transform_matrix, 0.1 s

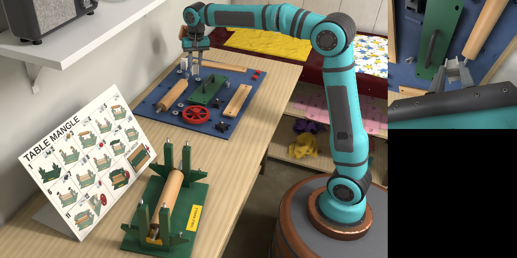R 776 -214 136, 0 0 -100, 86 50 0, 29. Base. Camera 299 1205 934, 25 -75 -61, -94 -33 1
matrix: -0.505 0.863 0.004 0.776 0.863 0.505 -0.004 -0.214 -0.005 0.001 -1.000 0.136; gripper: 0.029
base: 0.000 0.000 0.000

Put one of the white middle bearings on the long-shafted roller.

matrix: -0.575 0.818 0.002 0.762 0.818 0.575 0.001 -0.152 0.000 0.002 -1.000 0.154; gripper: 0.018
